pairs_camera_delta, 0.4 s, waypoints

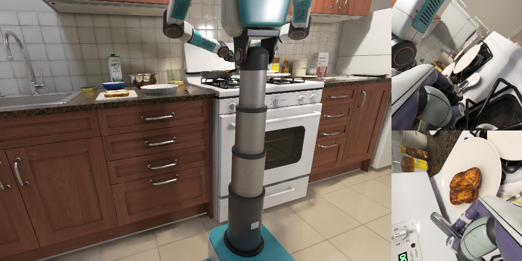R 355 -550 1495, -28 -32 90, 64 63 43, 4, tips 16 38 122, 20 59 122, 5 56 123, -12 53 119, -27 63 107. L 285 -363 1264, 29 74 60, -76 56 -33, 0, tips 16 -46 120, 20 -63 122, 4 -58 122, -12 -65 119, -27 -74 108. Camera 1075, -3 -95 -32

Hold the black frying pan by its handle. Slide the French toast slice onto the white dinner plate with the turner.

R: position x=+2 y=+1 z=+0 grip=-4 thumb thumb_x=-1 thumb_y=+38 thumb_z=-24 index index_x=-1 index_y=-25 index_z=-11 middle middle_x=+0 middle_y=-15 middle_z=-8 ring ring_x=+1 ring_y=-5 ring_z=-2 | L: position x=+1 y=+0 z=-1 thumb thumb_x=+0 thumb_y=-6 thumb_z=-3 index index_x=+0 index_y=+2 index_z=-1 middle middle_x=+0 middle_y=+4 middle_z=-2 ring ring_x=+0 ring_y=+1 ring_z=+0 little little_x=+0 little_y=+0 little_z=+0
